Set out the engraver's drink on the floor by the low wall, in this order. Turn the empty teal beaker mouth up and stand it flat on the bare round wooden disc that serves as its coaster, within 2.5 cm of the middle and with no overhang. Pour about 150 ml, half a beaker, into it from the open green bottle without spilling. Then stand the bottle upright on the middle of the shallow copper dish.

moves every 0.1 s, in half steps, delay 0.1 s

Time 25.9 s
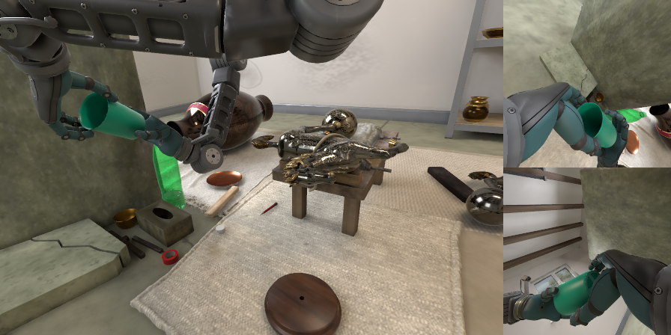C523 R431527387462461416429454553096t518487622i521611618m504604621r487599620e483496471 L425517372528550582582444507067t515493624i521411625m504411625r488416622e523487334

Rt497485489i500513492r501521489
Rt499495495m500507495r500510494
Rt499497496i500501499r500506496
R501502503t500502502i500494505m500495504r500497504 L500500496
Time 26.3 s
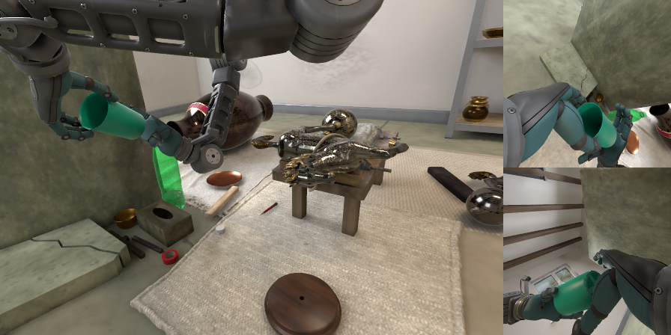C523 R431527387462461416429454553096t516465608i521630607m504630608r488628607e482496471 L425517372528550582582444507067t515493624i521411625m504411625r488416622e523487334

R502510518501504498500t500505505r500496504 L495496479497502503500
R502520535500508494500m500495504r500494504 L494498459495506507500
R497524548499514487500t500504503i500495504m500496504r500495503 L503518446491510512500
R490522550498520482500t500503502m500496504 L519544443486514516500
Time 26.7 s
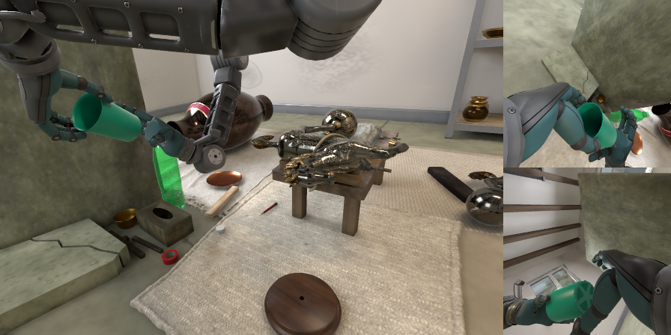C523 R431529391459462417430455555096t515468612i521624612m504625612r488624610e483496471 L424516368528552580584445506067t515493624i521411625m504411625r488416622e522486333

R484518548498524478500t500503502i500497503m500496503e524494515 L538568450482518521500
R483518545498528476500t500503501e520494516 L551584459481520523500
R482516542498528476500t500500499i500498501e521494512 L562590470478522524500
R482516542498528476500t500503502i500496502m500498501e522494510 L566586478478524524500
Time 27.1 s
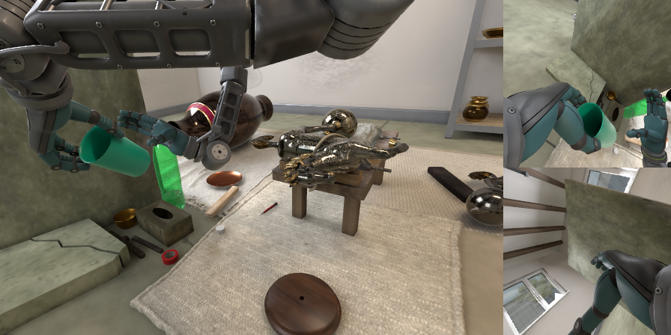C523 R427534402439469427435467568096t516472614i521620616m504620617r488621612e488494475 L432531357529567569591460501067t515493624i521411625m504411625r488416622e529486330

R483516541496528475500t499500500i500499500m501500500e517494511 L572582484479524522500
R485518539496528475500i500499500m500499500e513496511 L578580486479524522500
R488518538496528475500t500503501i500497501m500498500e511496511 L583576490479524522500
R492520540499528474500t500499500i500501500m500501500e509496510 L588572492480526520500
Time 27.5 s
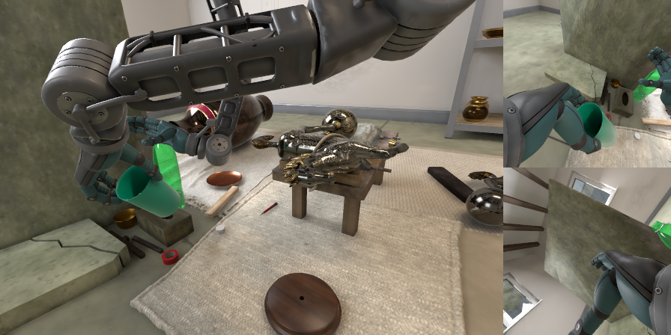C523 R423537410422480441445479580096t515473614i521618616m504619617r488621612e492493477 L447549352527581552596474490067t515493624i521411625m504411625r488416622e543487329

R495522541499528474500t501500500i500503499e508496507 L592568494480526520500
R497526544499528474500t500499500e513494505 L596564495480526520500
R498528544496528475500e509496505 L597560498482528519500
R502530546496528475500e509498503 L600556501482528519500
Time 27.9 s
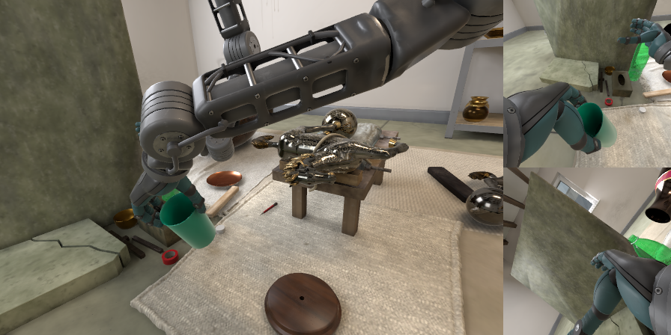C523 R421542418411493456457487589096t515474615i521619616m504620617r488621612e494492479 L463561351523590537596484477067t515493624i521411625m504411625r488416622e559486329

R505534549498528476500e509498503 L603552500482528519500
R508538552499528474500e505498504 L606550501483528517500
R514542554497528473500e507496503 L608546502483528517500
R515544557496528475500e502498505 L607544504483528517500
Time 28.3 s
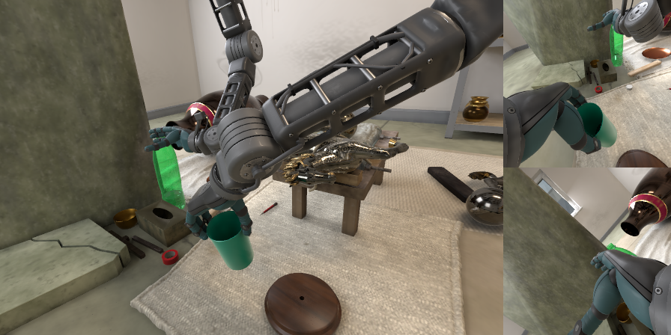C523 R422551430403511476476496597096t515474615i521620616m504620617r488621612e495492480 L486573350516597520590493458067t515493624i521411625m504411625r488416622e574480328

R521550559498528476500e500500506 L607544504486528516500t499490500i499506500m501505499
R524554562499528474500e505498504 L607546504486528516500
R529558566497528473500e511496500 L601550503486526514500
R532564568496526475500e500498506 L594556505489524513500
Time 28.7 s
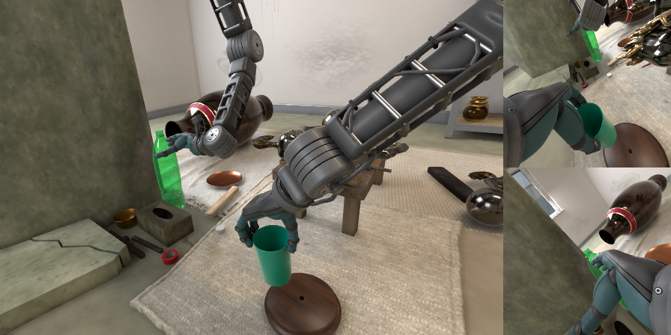C523 R426560442403525493492499600096t515474615i521620616m504620617r488621612e496491481 L505581350508599508582498443067t515494624i521411625m504412625r488416622e585473327

R534566570498524476500e493502506 L573560506492520510500
R531568571499524478500e496500500 L549560505493514508500
R532568569499522478500 L523552502496510505500t501489500m500504500
R530568562499520480500 L511544500497506503500
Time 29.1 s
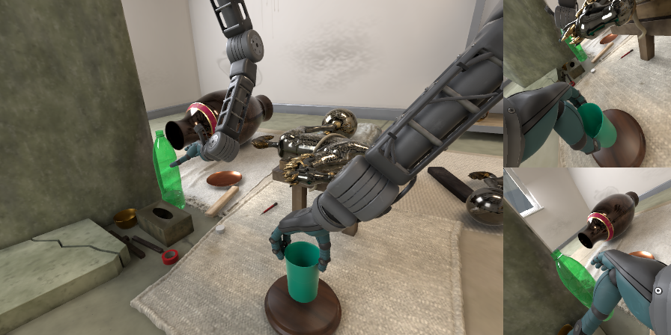C523 R434576459410542511512501599096t515474615i521620616m504620617r488621612e496491481 L521595351501600501574500432067t514494624i521411625m505412625r488416622e588473331

R523562553497516484500 L501524496
R512556543498512489500
R501544532499508491500 L500500500
R492532521498506493500 L500500500
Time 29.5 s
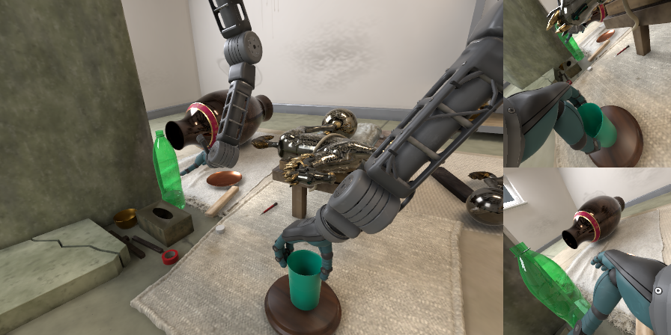C523 R438588470416551519522500597096t515474615i521620616m504620617r488621612e494492479 L521599351500600500572500431067t515493624i521411625m504411625r488416622e586477335

R492516510500504496500
R496506505
hold
hold
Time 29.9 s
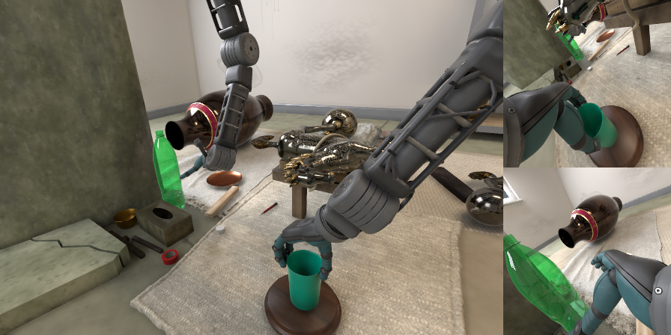C523 R437591472418553521525499597096t515474615i521620616m504620617r488621612e492493477 L521599351500600500572500431067t515493624i521411625m504411625r488416622e586477335

hold
L493504506
L485508512
L484508513
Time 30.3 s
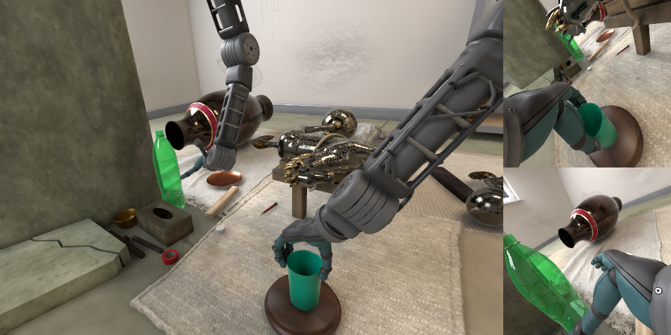C523 R437591472418553521525499597096t515474615i521620616m504620617r488621612e492493477 L521599351500600500572500431067t515493624i521411625m504411625r488416622e586477335

L485506512
hold
L497502501
Lt502489500
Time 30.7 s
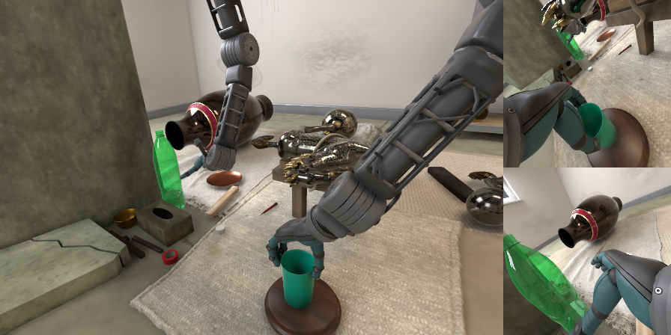C523 R437591472418553521525499597096t515474615i521620616m504620617r488621612e492493477 L518601354500600500573500431067t515493624i521411625m504411625r488416622e584479336

hold
hold
L499502502
L499506502
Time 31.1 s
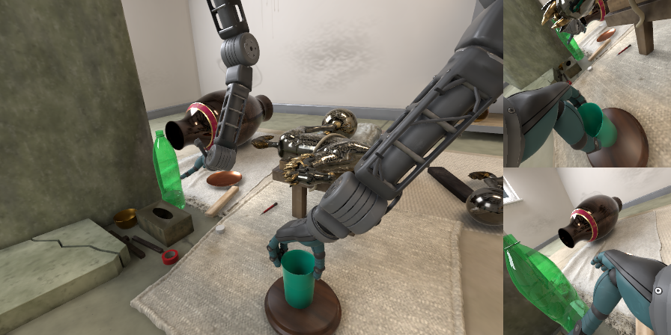C523 R437591472418553521525499597096t515474615i521620616m504620617r488621612e492493477 L518601354500600500572500431067t516493624i521411625m504412625r488416622e584479336

L499510502
L500500500
hold
Lt499489500
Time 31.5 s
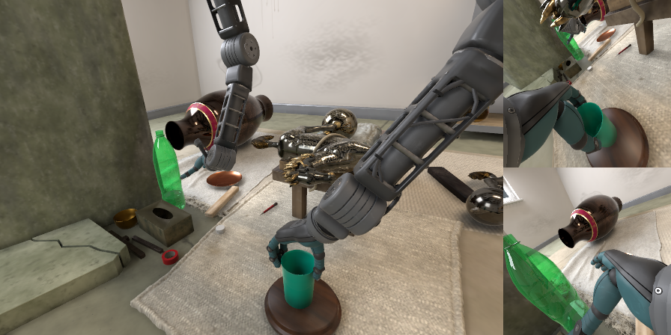C523 R437591472418553521525499597096t515474615i521620616m504620617r488621612e492493477 L518601354500600500572500431067t516493624i521411625m504412625r488416622e584479337

hold
hold
hold
R489504502e486504503 Lt500491500i500505500m500503500
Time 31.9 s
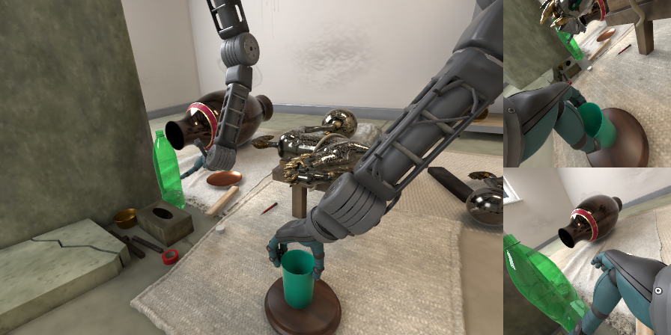C523 R437591472418553521525499597096t515474615i521620616m504620617r488621612e492493477 L518601354500600500572500431067t515493624i521411625m504412625r488416622e584479337

R475508505e470506506 Lt500497500i500502500m500501500
R459512508e463508501 L499500502t500501500i500499500m500499500r500499500
R452514510e463508495 Lt500503500i500497500m500497500r500497500
R445516511498500499500 Lt500505500i500495500m500495500r500494500
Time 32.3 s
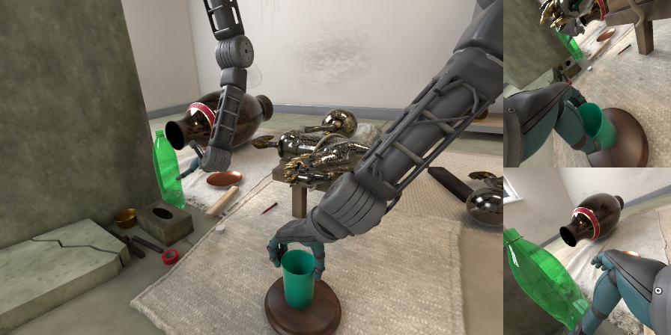C523 R431593473418553521525499597096t515474615i521620616m504620617r488621612e487494477 L518601354500600500572500431070t515495624i521410625m504410625r488415622e584479337

R439514514 L501496498t500515499i500486500m500486500r500481500
R439512516 L502484501t500514499i500490500
R441508514 L502468501i500495499
R446506512 L500452500i500499500
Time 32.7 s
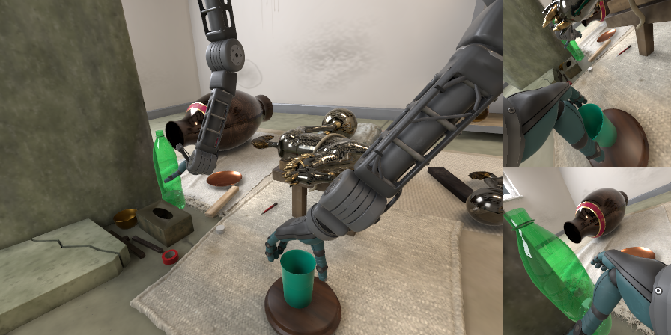C523 R419596476418553521524500597096t515474615i521620616m504620617r488621612e480496476 L518599354500600500573500431096t515509624i521399626m504397625r488397622e584479336

R456504509 L501442498r500499500
R467502507 L500440500r500499500
R476502506 L502446501
R487502506 L500458500
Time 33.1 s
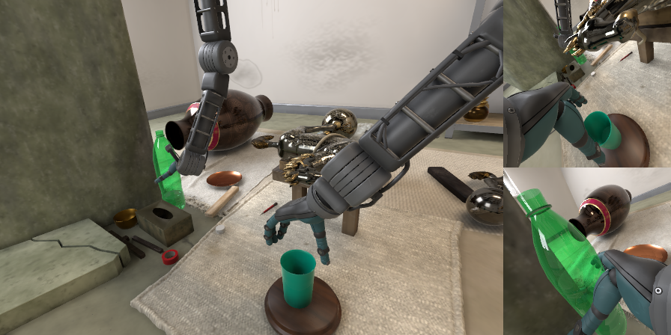C523 R411596478418553521525500597096t515474615i521620616m504620617r488621612e474496475 L518588354500600499572500431096t515511623i521398625m504396625r488395622e590471330

R495500502 L500468500
L498482499
hold
R500500500
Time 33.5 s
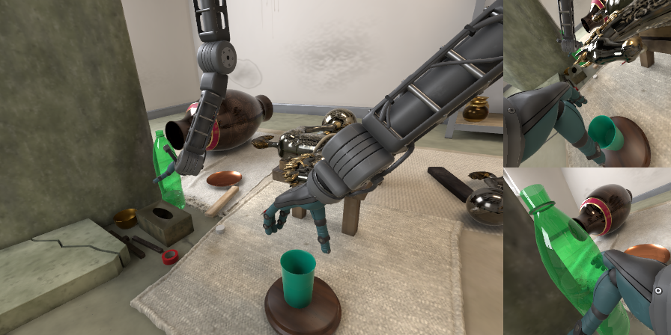C523 R410596478418553521525500597096t515474615i521620616m504620617r488621612e473497475 L518582354500600499572500431096t515511623i521398625m504396625r488395622e592467327

hold
L499500502
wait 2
Rt500505503i500494504m500495504r500496503
hold
Ri500494504m500494503r500496503
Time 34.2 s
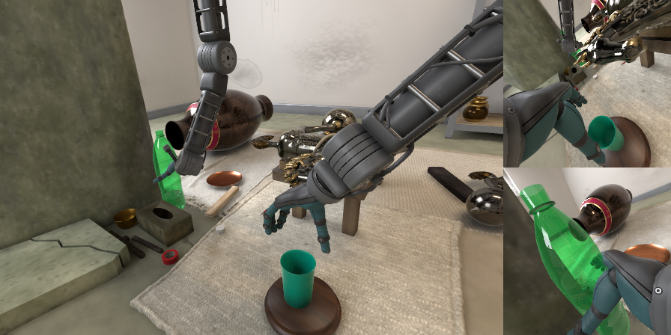C523 R410596478418553521525500597096t515476617i521617618m504618619r488619614e473497475 L518582354500600500572500431096t515511623i521398625m504396625r488395622e592467327

Rt500502501i500494504m500493504r500496503
Ri500499500r500496503
Rt500502501m500495503r500495503
Rt500503501m500494502r500495503
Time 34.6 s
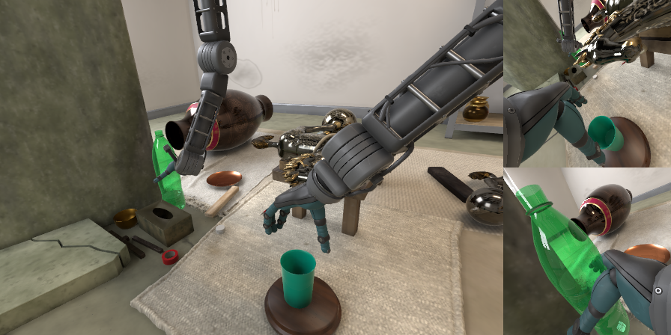C523 R410596478418553521525500597096t515480619i521612621m504610624r488614618e473497475 L518582354500600500572500431096t515511623i521398625m504396625r488395622e592467327

Rt500503502m500494502r500495503
Rt500505503i500501500m500495501r500495502
Rm500495500r500495501
Rt500505503m500496500r500495501
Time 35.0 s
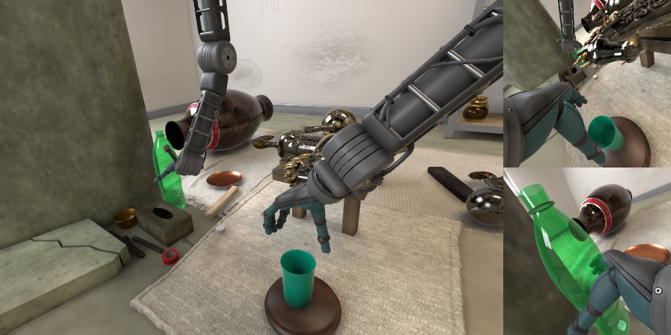C523 R410596478418553521525500597096t515484621i521614619m504603626r488607621e473497475 L518582354500600500572500431096t515511623i521398625m504396625r488395622e592467327

Rt500506502m500495500r499494500
Rt500506502m500495500r499495500
Rt501500500m500495500r500495500
Rt500508502i500494502m500498500r500501500
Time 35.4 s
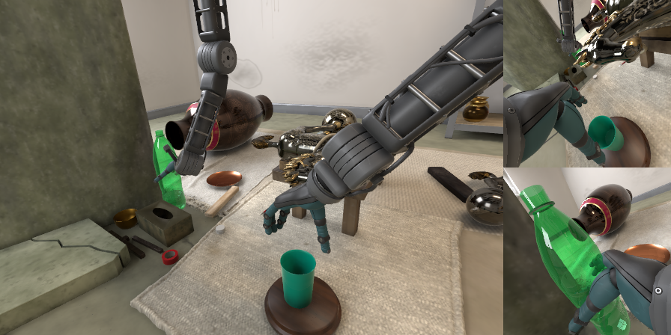C523 R410596478418553521525500597096t515489623i521615619m504599625r487600621e473497475 L518582354500600500572500431096t515511623i521398625m504396625r488395622e592467327

Rt500513503i500491503m500498500
Rt500520504i500490504m500497501r500502500
Rt500515502i500494502m500494500
Rt500513502i500494502m500491500r500498500
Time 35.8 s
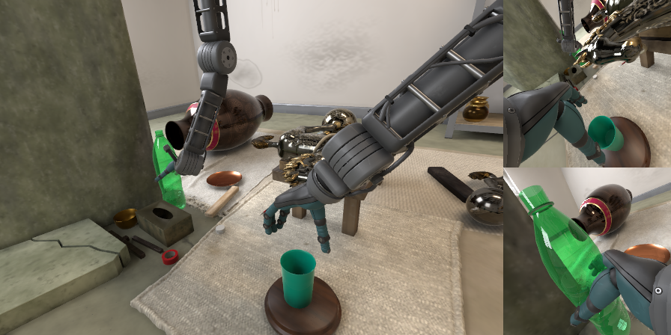C523 R410596478418553521525500597091t515498626i520608622m504599626r487601622e473497475 L518582354500600500572500431096t515511623i521398625m504396625r488395622e592467327

Rt500511502i500494502m500490500
hold
Ri500497501
hold
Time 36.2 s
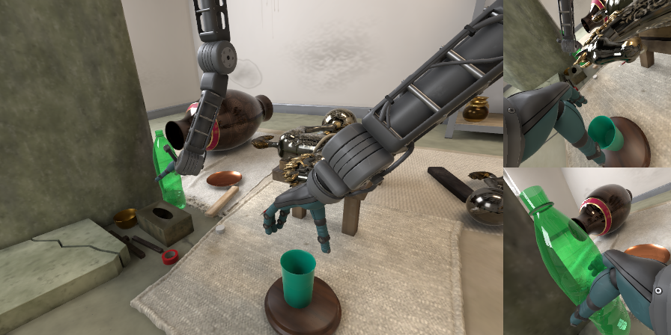C523 R410596478418553521525500597089t515497626i520606623m504597625r487600621e473497475 L518582354500600500572500431096t515511623i521398625m504396625r488395622e592467327

hold
hold
hold
hold
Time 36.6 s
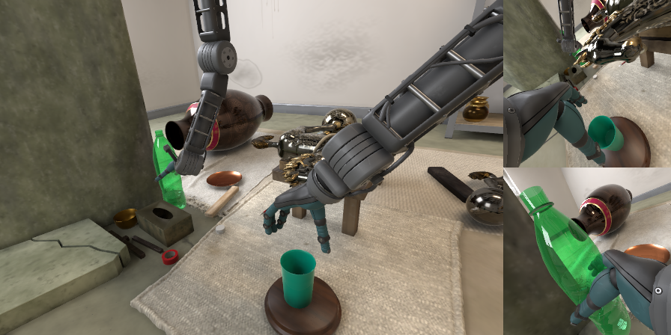C523 R410596478418553521525500597088t515498626i520605623m504597625r487600621e473497475 L518582354500600500572500431096t515511623i521398625m504396625r488395622e592467327

R506482500500498500500
R516462497500494500500
R528440500500488500500e556480574
R537426499501482503500e549472593
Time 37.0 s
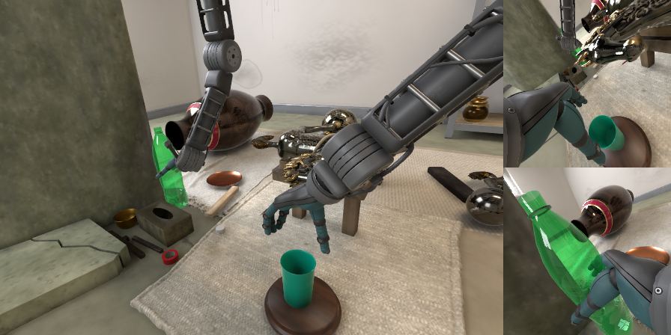C523 R412592477418553519522500598087t514499626i520605623m504597626r487600621e477496479 L518582354500600500572500431096t515511623i521398625m504396625r488395622e592467327

R544420497501474503500e540462605
R548420492499468502500e545456598
R544426491499464502500e543452586
R539434487499464502500
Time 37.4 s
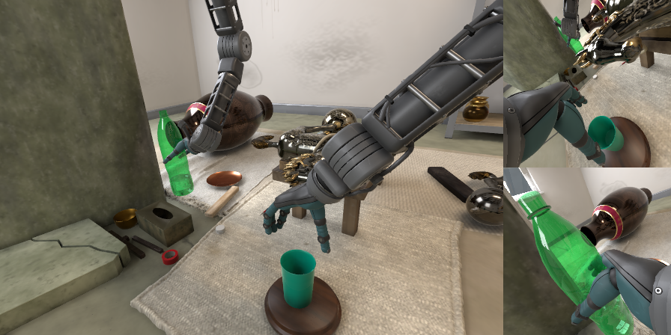C523 R421576476415553503504501600087t514499626i520605623m504597626r487600621e487489499 L518582354500600500572500431096t515511623i521398625m504396625r488395622e592467327

R533440485499464502500
R528446483499464502500t501510501i500498501r500497501
R520452480499464502500
R515458476499464502500
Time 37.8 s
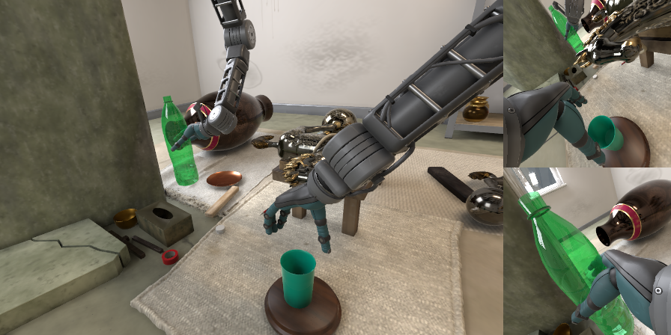C523 R428565472417553481478501598085t514501626i520605623m504597626r487599622e491479513 L518582354500600500572500431096t515511623i521398625m504396625r488395622e592467327

R508462467500464500500
R501468458500464500500t501508501i500497502m501491500r500498500e470480534
R484472445499464502500
R473476435499466502500
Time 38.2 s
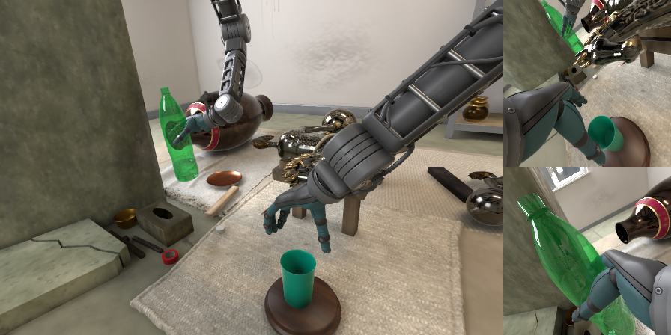C523 R430558464425553461455501589084t514502626i520606623m504595626r487598622e488473522 L518582354500600500572500431096t515511623i521398625m504396625r488395622e592467327

R469476433499470502500
R476476444499476502500
R489478462500480500500
R499480478500486500500
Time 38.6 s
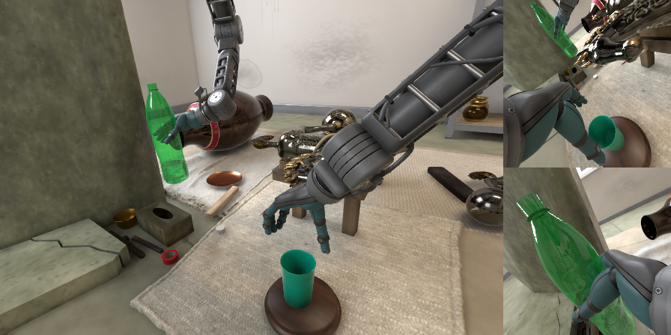C523 R424553451433551446438501578084t514501626i520606624m504594626r487597622e482473523 L518582354500600500572500431096t515511623i521398625m504396625r488395622e592467327

R503486493502492501500
R503494499
hold
Rt503509501i500497500r500498500
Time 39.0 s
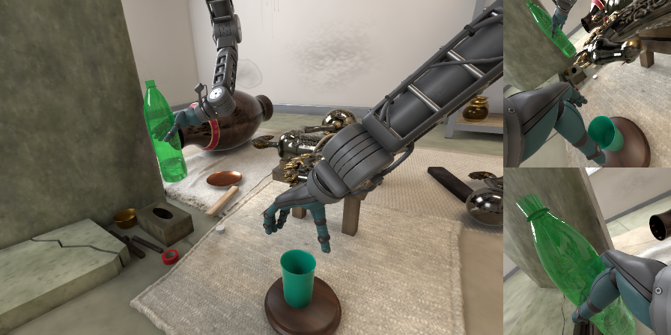C523 R425551449436552443434500575084t514501626i520606624m504594626r487597622e480472525 L518582354500600500572500431096t515511623i521398625m504396625r488395622e592467327

hold
B499503504
Rt501511500i500497502m500488499r500498500 B496512516
Rt500512499i501495503r500497500 B493525534
